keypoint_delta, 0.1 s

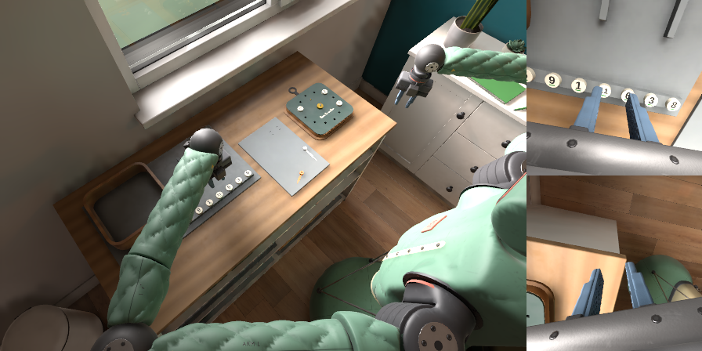R 552 877 805, 0 100 0, 92 0 -40, 30. L -142 878 460, 0 100 1, 75 0 67, 33. Base. Camera 968, 1 88 48, 100 -1 0

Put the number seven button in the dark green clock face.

R500500500 L456504451499500499499500499 B500500500
